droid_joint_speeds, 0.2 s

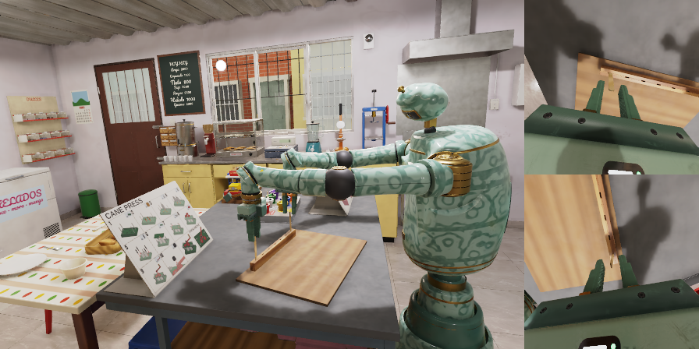R joints 90 4 -72 61 114 -109 13, 585 20 987, 4 21 -98, 97 -24 -1, 27. L joints 99 25 -89 44 126 -110 41, 653 276 986, 1 -1 -100, -24 -97 1, 27. Torso joints 304. Base. Camera 323 1221 1413, 28 -93 -21, -96 -28 -7

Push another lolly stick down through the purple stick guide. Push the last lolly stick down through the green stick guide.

[-0.10, 0.00, -0.01, 0.00, -0.12, 0.10, -0.07, 0.76, -0.10, 0.00, 0.01, 0.02, -0.10, 0.13, -0.05, 0.76, 0.000, 0.000, 0.000, 0.00]
